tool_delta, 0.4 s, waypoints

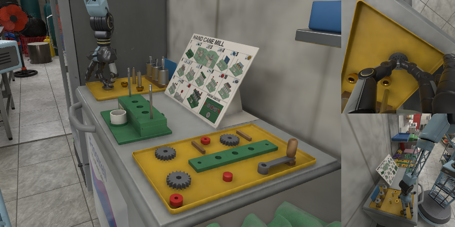R -305 387 1288, 0 100 -1, -80 0 61, 6, tips 0 -16 175, 30 116 164, 0 14 177, -30 116 164. Base. Camera 1286, 0 39 92, 100 0 0

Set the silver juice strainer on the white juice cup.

R503495466500500500494t500512495i500487509m500480490r500487509
